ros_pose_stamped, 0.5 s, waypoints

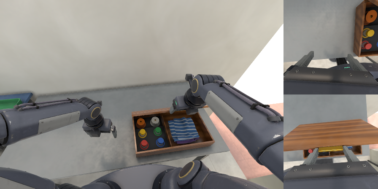R 336 -235 1099, 30 0 -95, 0 -100 0, 80. L 320 146 982, 0 0 -100, -18 -98 0, 110. Base. Head -8 47. Camera 49 -11 1544, 67 -9 -73, -14 -99 0
right_pose: {position: {x: 0.3355, y: -0.2349, z: 1.0992}, orientation: {x: 0.989, y: 0.001, z: 0.151, w: 0.000}}
right_gripper: {position: 0.0800}
left_pose: {position: {x: 0.3202, y: 0.1460, z: 0.9822}, orientation: {x: 0.996, y: -0.089, z: 0.001, w: 0.000}}
left_gripper: {position: 0.1100}
base: {forward: 0.0000, left: 0.0000, turn_left: 0.000}
head: {pan: -0.138, tilt: 0.821}

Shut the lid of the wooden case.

right_pose: {position: {x: 0.2569, y: -0.2347, z: 1.0033}, orientation: {x: 0.999, y: 0.001, z: 0.044, w: 0.002}}
right_gripper: {position: 0.0705}
left_pose: {position: {x: 0.3204, y: 0.1460, z: 0.9821}, orientation: {x: 0.996, y: -0.089, z: 0.001, w: 0.000}}
head: {pan: -0.141, tilt: 0.821}
